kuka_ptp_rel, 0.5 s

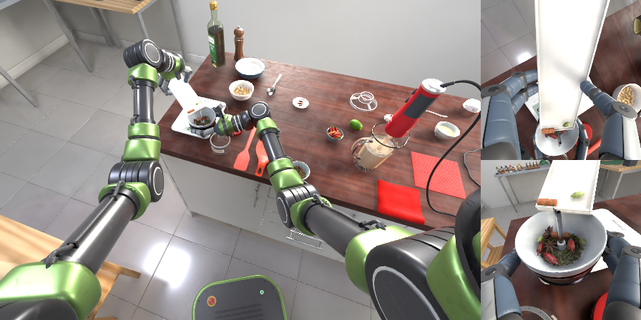R joints -6 30 66 74 -89 21, 726 42 60, 59 72 -35, 77 -63 0, 99, tips 0 -57 145, 12 59 146, -12 58 147. L joints -5 49 69 29 -72 118, 837 122 159, 42 7 -90, 46 -88 15, 61, tips 0 38 145, 12 -40 146, -12 -40 146. Torso joints 633. Base. Head -9 56. Camera 107 -10 696, 55 -8 -83, -15 -99 0

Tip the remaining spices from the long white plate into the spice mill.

R: GRIP(84.2)
L: PTP_REL {A1 -0.97, A2 -2.05, A3 4.16, A4 -0.84, A5 0.43, A6 -2.94}
L: GRIP(46.2)
